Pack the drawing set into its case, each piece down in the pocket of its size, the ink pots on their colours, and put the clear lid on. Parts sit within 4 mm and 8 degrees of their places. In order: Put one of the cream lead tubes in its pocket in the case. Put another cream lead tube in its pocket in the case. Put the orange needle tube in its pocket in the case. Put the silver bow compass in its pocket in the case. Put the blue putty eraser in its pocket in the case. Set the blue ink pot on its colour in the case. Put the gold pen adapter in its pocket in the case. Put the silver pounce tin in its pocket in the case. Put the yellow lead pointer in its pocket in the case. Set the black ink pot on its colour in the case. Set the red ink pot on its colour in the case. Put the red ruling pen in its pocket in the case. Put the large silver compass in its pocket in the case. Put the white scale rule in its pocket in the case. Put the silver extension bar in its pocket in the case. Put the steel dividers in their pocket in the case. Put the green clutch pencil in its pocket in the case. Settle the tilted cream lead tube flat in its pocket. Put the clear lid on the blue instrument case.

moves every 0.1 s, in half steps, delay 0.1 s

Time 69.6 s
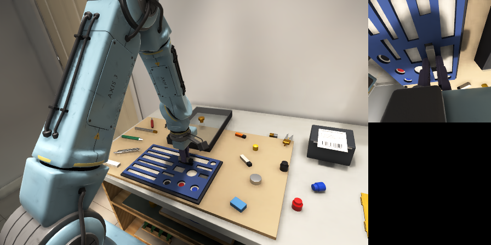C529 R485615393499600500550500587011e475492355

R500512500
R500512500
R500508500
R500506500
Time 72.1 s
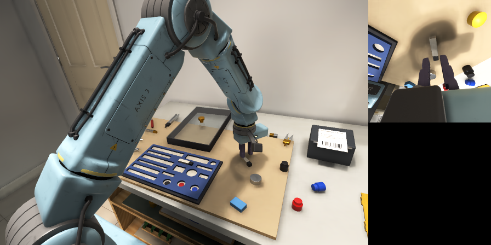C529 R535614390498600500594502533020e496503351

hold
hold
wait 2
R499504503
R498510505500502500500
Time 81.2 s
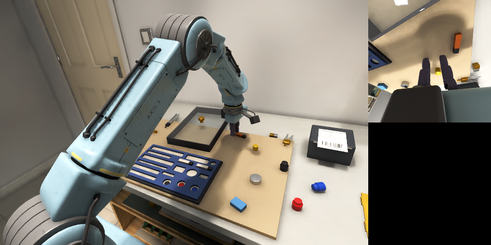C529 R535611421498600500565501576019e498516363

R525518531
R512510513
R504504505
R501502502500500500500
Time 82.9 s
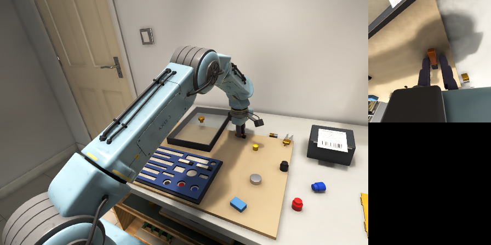C529 R541620430499600500569501572019e502531370

R500500500
hold
hold
hold
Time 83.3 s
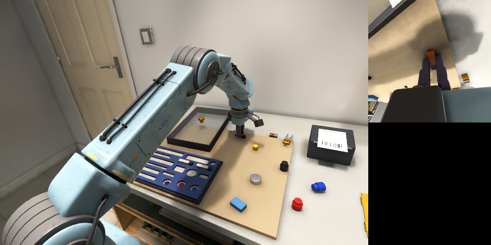C529 R541620430499600500569501572011e502531370

hold
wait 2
R500492500
R495480498
R482462488500498500500
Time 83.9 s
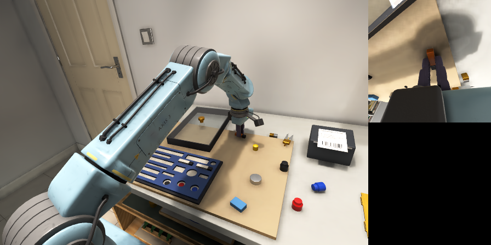C529 R541619430499600500569501572010e502530370

R464448476500496500500
R440452458500494500500
R418468443500494500500
R403484432501492502500
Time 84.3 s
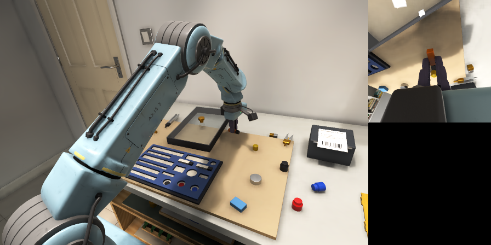C529 R531610423500600500566500575010e497517365

R394494426501490502500
R393500427498490501500
R390500426498490501500
R392500425501490502500
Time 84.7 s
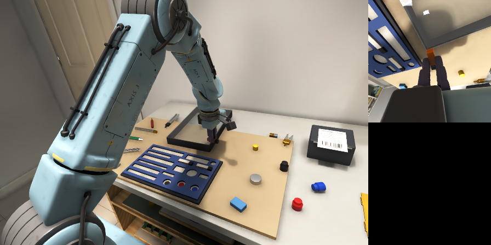C529 R508608407500600500561500579010e487500356

R389500424501490502500
R393502427498490501500
R394506431498488501500
R408518438501490502500
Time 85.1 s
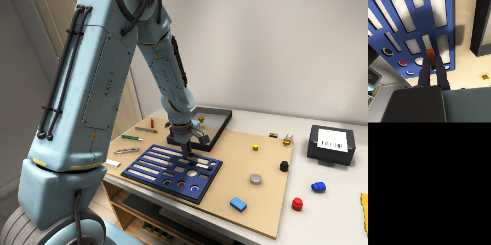C529 R484608391499600500554500584010e475489349

R424530447501494502500
R451528466498496501500
R474520483
R491510495
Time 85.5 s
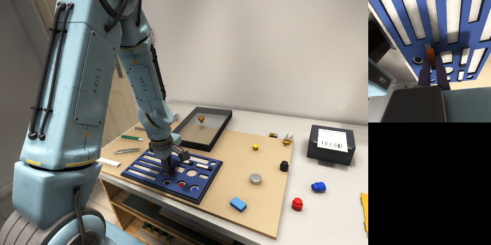C529 R470614381499600500550501586010e467487350

R497502499
R500500500
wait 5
R500502500
R500506500500498500500
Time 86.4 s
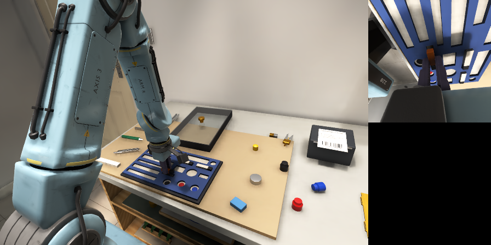C529 R470614380499600500550501586010e466487351

R500508500
R499508498
R499508498
R500508500
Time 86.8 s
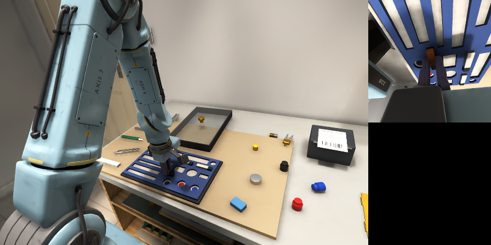C529 R470616380499600500550501587010e466488353

R501508502
R500506500
R500504500
R500504500
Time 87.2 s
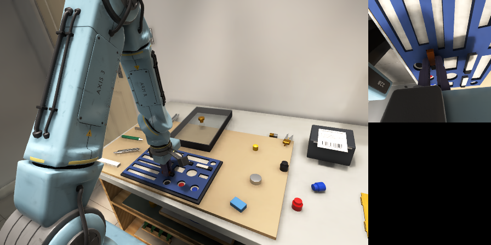C529 R470618380499600500550501587010e467489354

hold
R500500500
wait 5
R500500500500500500510
R500500500500500500503
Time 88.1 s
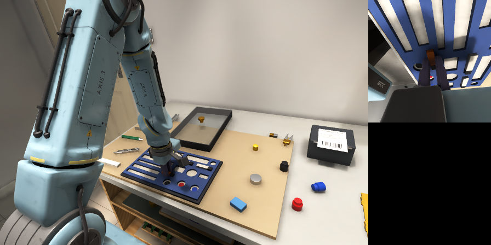C529 R470618380499600500550501587010e467490355

hold
R502496499
R502490499
R503478501500502500500
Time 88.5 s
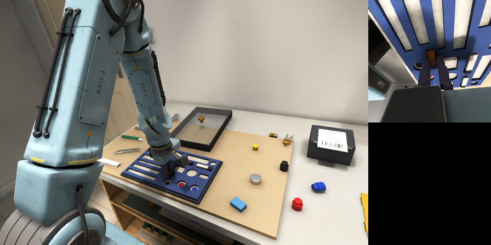C529 R470617380499600500550501587014e467489354

R508466503502504499500
R529468508502514499500
R554478515502524499517
R582490527502536499500
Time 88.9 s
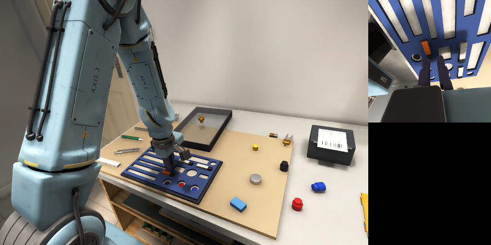C529 R474611382500600501556500583014e467486349

R603496531503546497500
R616500537504552498500
R618500536504552498500
R621500537506554498500
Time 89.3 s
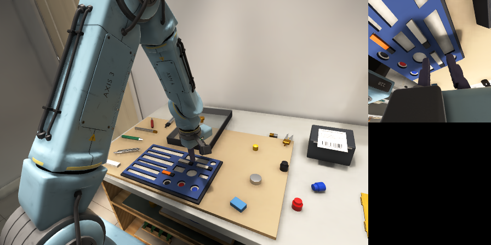C529 R497610389501600503581498558031e476489348

R616500537506552498500
R619500538506552498500
R619500538506552500500
R616500537506552500500
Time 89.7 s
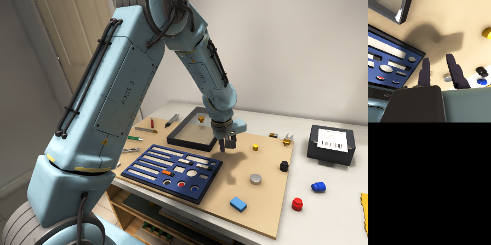C529 R523610397503600506598496522031e487497352

R618500536506552500500
R620500540506554500500
R620500540506554500500
R612500536506550500500
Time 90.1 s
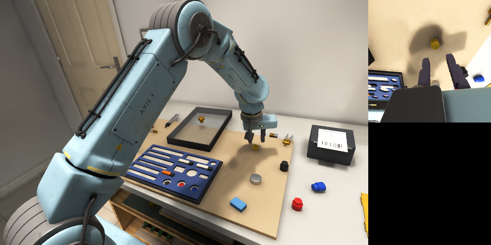C529 R549610406505600508598497481031e497509357

R609500533507548501500
R597506532507544501500
R583516529506536500500
R561520523506526500500
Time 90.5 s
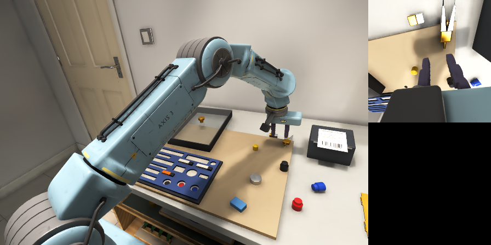C529 R572611413506599510586500448031e507526362

R535516512504516498500
R515508505
R503504503500502500500
hold
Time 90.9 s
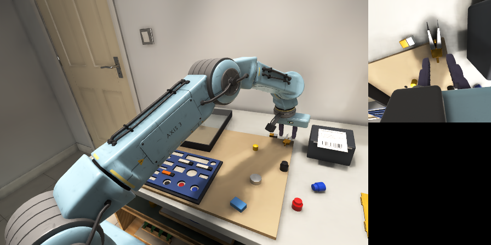C529 R578614415508599512580501440031e512537364

R500500500
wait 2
R503504503
R507510506500502500500
R507516506
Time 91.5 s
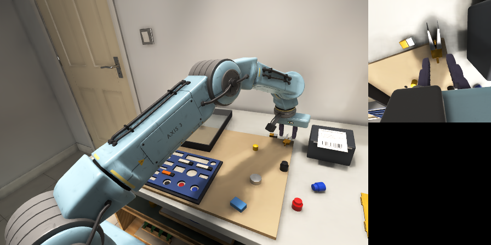C529 R579614415508599511580501440031e512538364

R504518505500502500500
R504518505
R503518503500502500500
R503512503
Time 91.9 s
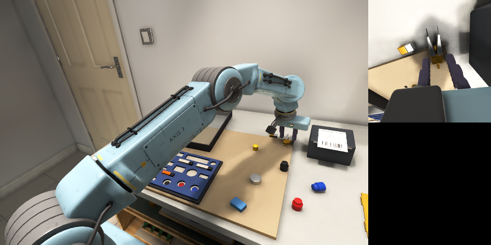C529 R580618416508599511579501439031e513543365

hold
R500502500
R499502498500500500469
hold
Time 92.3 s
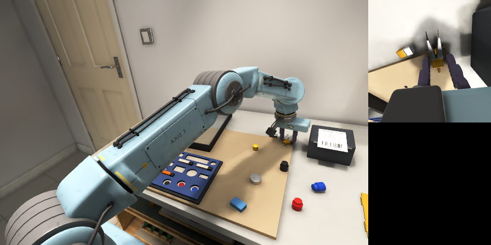C529 R580620417508599511578501438031e514544365

hold
hold
hold
hold
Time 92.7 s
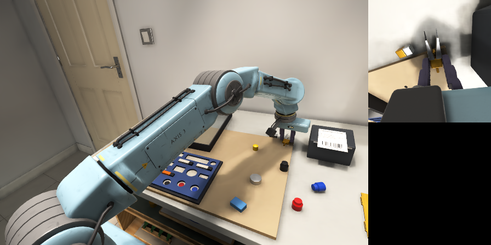C529 R580620417508599511578501438023e514544365

hold
hold
R500494500
R498484501
R496468500500502500500
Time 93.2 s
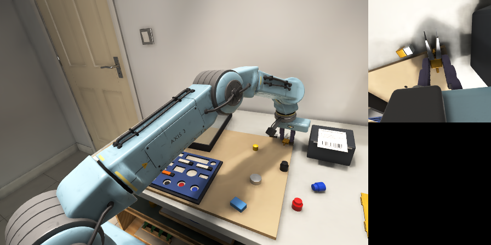C529 R580619417508599511578501438023e514544365

R486456497500506500500
R465460493500518500500
R439472488499530503500
R416486485499540503500
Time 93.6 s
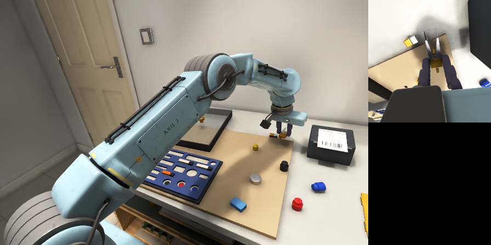C529 R575612416508599510572501431023e510535365

R399494481499550503500
R388498479499554503500e410428524
R382500477499556503500
R378500476498560501500
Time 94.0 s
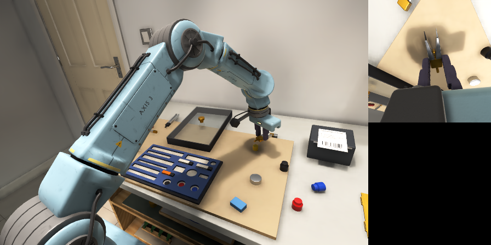C529 R552611411509599506541502409023e494518368

R379498478498560501500
R375500480498560501500
R376500477497560499500
R381500477499558498500
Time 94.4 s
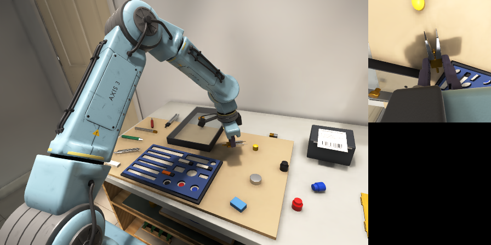C529 R525610406510599500497500400023e471506372

R381502479501556497500
R396510482499550498500
R417518488499540498500
R447520491499526498500
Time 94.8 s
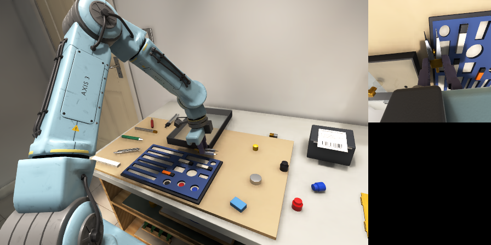C529 R501612402511599495458500409023e450502374

R470514495499514498500
R488508498
hold
hold
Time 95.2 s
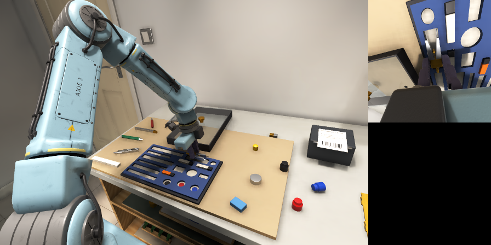C529 R495615401512599493450500414023e443503376

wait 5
R498502501501500502500
R496504502500500504500
R499508503
R501510502
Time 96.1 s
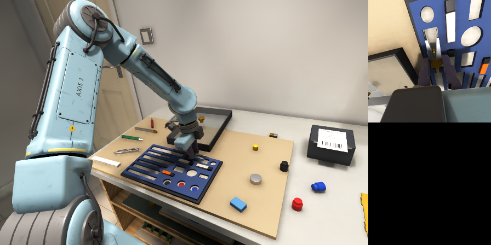C529 R495615401510599493450499413023e443503376

R500510500
R499508498
R500508500
R500508500
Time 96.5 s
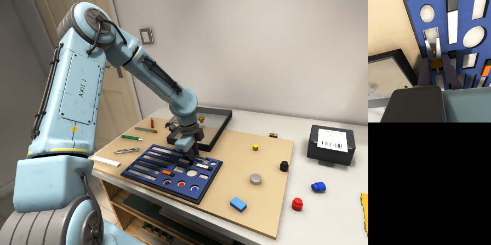C529 R495617401510599493450499413023e444504377

R500506500
R500504500
hold
hold
R500500500500500500510
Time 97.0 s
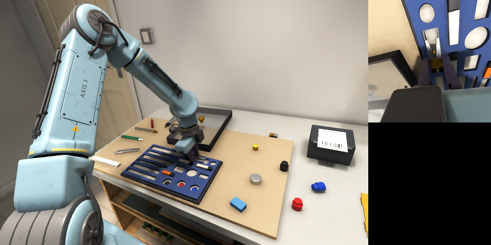C529 R495618401510599493450499413023e445505377

R500500500500500500503
hold
R499494498
R499486498
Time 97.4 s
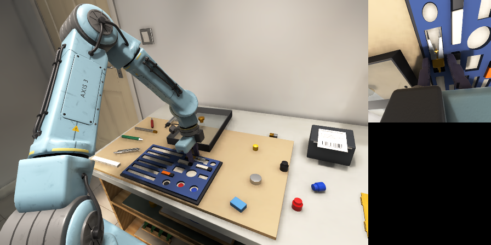C529 R495618401510599493450499413032e445505377

R501476493
R508472482501502502500
R521478461503508503500
R535490438503514503507
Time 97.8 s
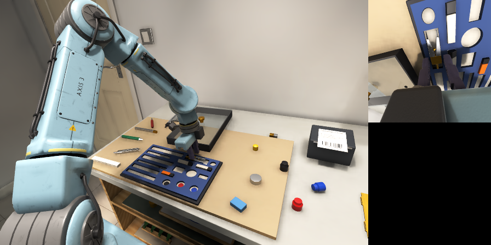C529 R496614399509599493450499414026e445502374

R548498416504518505500
R553500403505520507500
R556500395505520507500
R558500392504522505500
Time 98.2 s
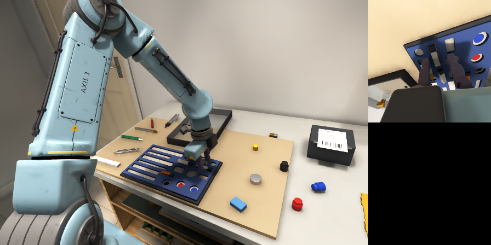C529 R505613383505600496439500421033e456496367

R558500394505522507500
R552502401505520507500
R544506417502516506500
R532510440502512504500
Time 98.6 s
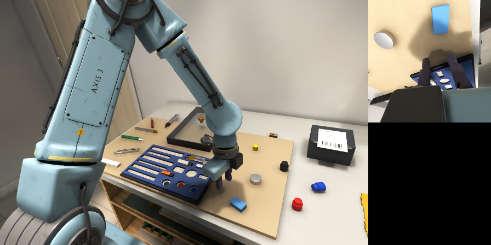C529 R518613360500600499427500431033e473493356

R519510466501508502500
R508506484
R502502495
hold
